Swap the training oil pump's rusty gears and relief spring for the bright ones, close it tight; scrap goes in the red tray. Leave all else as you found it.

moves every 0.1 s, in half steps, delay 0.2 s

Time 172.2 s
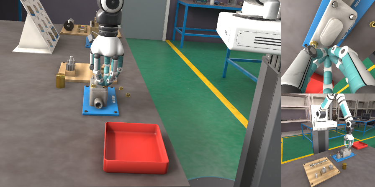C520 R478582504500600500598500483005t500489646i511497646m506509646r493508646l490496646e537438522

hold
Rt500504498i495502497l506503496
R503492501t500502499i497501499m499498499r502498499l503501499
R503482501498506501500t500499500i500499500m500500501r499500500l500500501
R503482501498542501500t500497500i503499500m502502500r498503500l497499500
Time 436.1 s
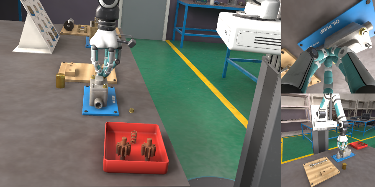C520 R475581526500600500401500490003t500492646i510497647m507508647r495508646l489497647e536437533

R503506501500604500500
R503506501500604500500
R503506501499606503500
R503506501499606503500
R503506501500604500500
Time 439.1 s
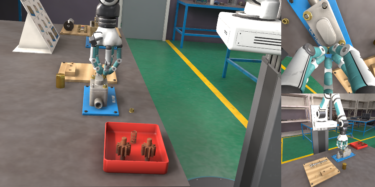C520 R475579526500600500463500593015t500484647i515495647m509513647r491513647l485495646e537436533

R503498501498398501500
R503498501500398500500
R501498502500396500500
R501500502500396500500
R503500501501398502500
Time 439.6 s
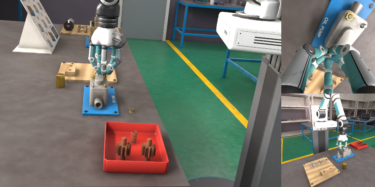C520 R475579526500600500402500522015t500484647i515495647m509513647r491513647l485495646e537436534

R502498499501398502500
R502498499500398500500
R501498502500398500500
R501498502500396500500
R503498501500396500500
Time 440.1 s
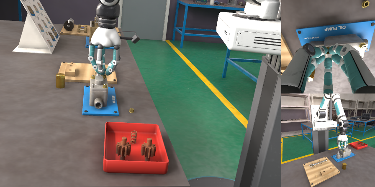C520 R475579525500600500427500432015t500484647i515495647m509513647r491513647l485495646e537436533

R503498501500398500500
R503498501500398500500
R503498501500398500500
R503500501500398500500
R503500501500396500500
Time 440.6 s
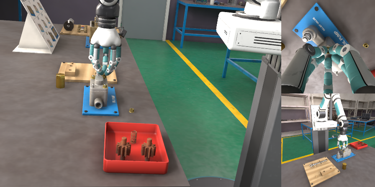C520 R475579525500600500515500401015t500484647i515495647m509513647r491513647l485495646e537436533

R503498501501396502500
R503498503499404503500
R503498503498440501500
hold
hold
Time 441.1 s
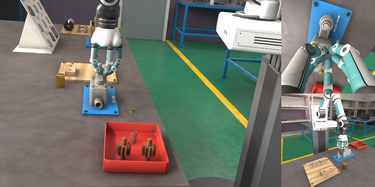C520 R475579525500600500590500455015t500484647i515495647m509513647r491513647l485495646e537436533

hold
R503508501t500504500i496501500m498497500r502497500l503501500
R503518501t500505500i495502500m497496500r503496500l504501500
R501514502500502500500t500505500i494502500m497496500r503496500l504501500
R501504502500510500500t500500499m497495500r503495500l502501502
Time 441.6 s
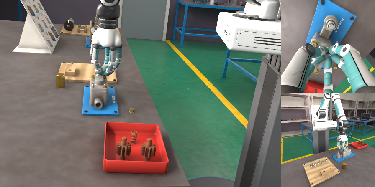C520 R475580525500600500593500464015t500485647i515495647m509513647r491513647l485495646e536436533

R503504501500546500500t500501500i497500499m499498499r501498499l499499501
R502504499500584500500t500506496i490503494m494492494r506492494l506502496
R502504499500600500500t500507497m494493494r505492494
R501504502500604500500m494494495l507501496
R501504502500604500500r503493496l506501497
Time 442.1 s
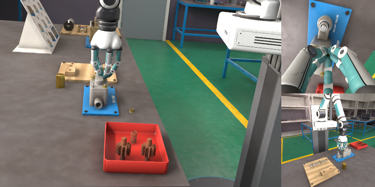C520 R475582525500600500576500435008t500488647i512496648m508509647r494510647l489497646e536437533

R500504500500604500500
R500504500500604500500l506500497
R501504502498604501500
R501504502498604501500i492504495m495494496r504494496l505501497
R501504502500604500500
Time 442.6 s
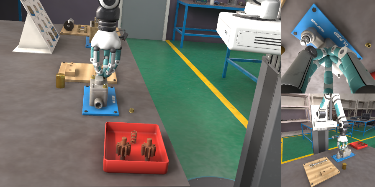C520 R475581526500600500490500400006t500489646i511496647m507509646r495509646l490497645e535437533

R501504502500604500500
R501504502498604501500
R501504502498604501500
R501504502500604500500
R503504501500604500500i492503495
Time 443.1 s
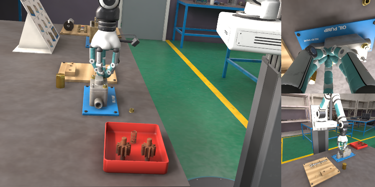C520 R475582526500600500413500451005t500489646i511496647m507508646r495509646l490497645e535437533

R503504501498604501500
R503504503498604501500
R503504503500606500500
R503504501500606500500
R503504501498604501500
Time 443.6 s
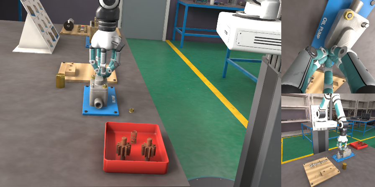C520 R475582526500600500410500544005t500489646i510496647m507508646r494509646l490497645e535437533

R503504501498604501500
R503504501499604498500
R503504501499604498500
R504504500500604500500
R504504500501604502500
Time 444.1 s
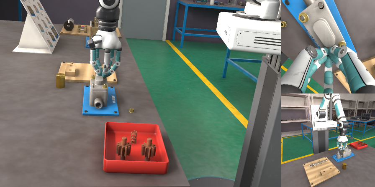C520 R475582526500600500477500597005t500489646i510496646m507508646r494509646l490497645e535437533

R504504500500604500500
R504504500500604500500
R503504501500604500500i492503496
R502504499498584501500
R502504499498544501500
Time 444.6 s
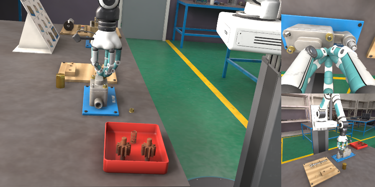C520 R475582526500600500574500568005t500489646i510496646m507508646r495509646l491497645e535437533

R503504501500514500500t500499500i501500500m500501500r498500500l499499502
Rl501500502
Rl502500502
R504498500t500497500i503500500m501503500r498502500l495498501
R504486500t500497500i504499499m502504500r497503500l493498500
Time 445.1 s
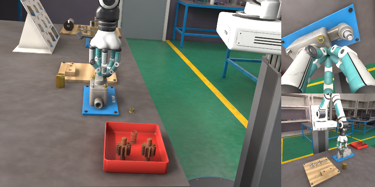C520 R475582526500600500594500535008t500488647i512496647m508509646r494510646l490497646e535437533

R503482501500482500500m502505500l492498499
R501486502500440500500i502499500m501502500l496499500
R503494503500408500500l499500500
R501498502500398500500l501500500
R501498502498398501500
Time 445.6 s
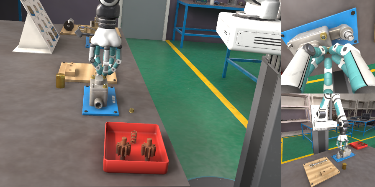C520 R475579525500600500585500553016t500484647i515495646m510514646r491513646l484495646e537436533

R503498501498398501500
R503498503500398500500
R501498502500398500500
R501500502500396500500
R501500502500396500500
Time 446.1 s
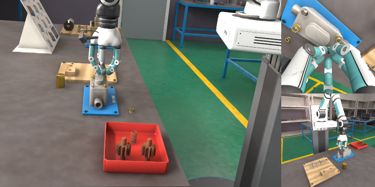C520 R475579526500600500505500600016t500484647i516495647m509513646r491513646l484495646e537436533

R501498502500398500500
R501498502500398500500
R503498501500398500500
R503498501498398501500
R503498501498396501500
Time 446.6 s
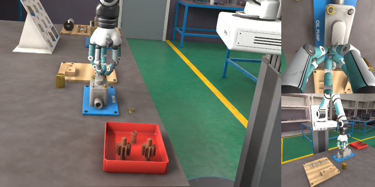C520 R475579526500600500420500560016t500484647i516495647m509513646r491513646l484495646e537436533

R501498502500396500500
R501498502500398500500
R503500501500398500500
R503500501501398502500
R503498501501396502500
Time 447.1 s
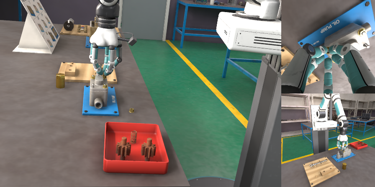C520 R475579526500600500405500468016t500484647i516495647m509513646r491513646l484495646e537436533

R503498501500396500500
R503498501500398500500
R501498502500398500500
R503498501500398500500
R503498501500398500500
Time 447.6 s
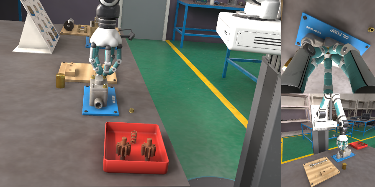C520 R475580525500600500473500404016t500484647i516495647m509513646r491513646l484495646e537436533

R503498501500396500500
R503498501500396500500
R503500501500398500500
R503500501500400500500
R501498502498432501500
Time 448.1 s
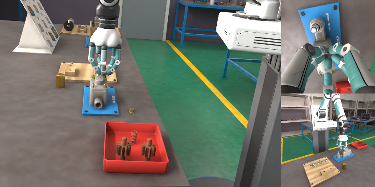C520 R475579525500600500565500424016t500484647i516495647m509513646r491513646l484495646e537436533

R501498502498474501500
hold
R503498501501500502500
hold
R503498501500500500500
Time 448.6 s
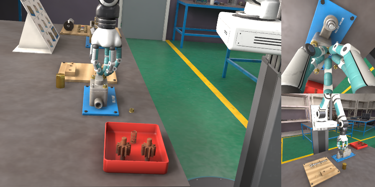C520 R475580525500600500593500464016t500484647i516495647m509513646r491513646l484495646e537436533

hold
Rt500502500i499501500
R501506502t500505500i496502500m498497500r502497500l504501500
R503516501t500506500i495502500m498496500
R503514501500502500500t500506499i495502499m497496500r502496500l504501500
R501506502500506500500t500502499i494502499m497496500r503496500l502501501
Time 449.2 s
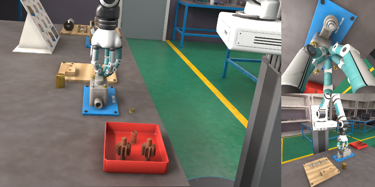C520 R475581525500600500593500464013t500487647i514496647m509512647r491512646l487495646e536436533

R503506501500538500500t500500499i499500499m497496500r503496500l502501501
R504504500500578500500m500499499r503495499l498499501
R503504501500598500500t500506497i493502496m496494496r504494496l504501497
R503506501500602500500t500508497i490504495m494494495r504494495l507501496
R503504501500604500500
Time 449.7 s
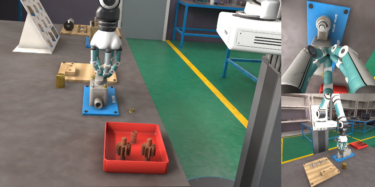C520 R475582525500600500572500431008t500488647i512496647m508509647r494509648l489497646e535437533

R503504501500604500500r502495497l506501497
R503504501498604501500i492504496r503494496
R503506501498604501500i492503496m494494496
R500506500499604498500
R500504500499604498500i492503495
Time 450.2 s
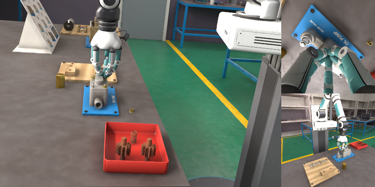C520 R475582526499600500484500401005t500490647i511496647m507509647r495509646l490497645e536437533

R503506501500604500500
R503506501500604500500
R501506502500604500500
R501506502500604500500
R501506502498604501500m495495496
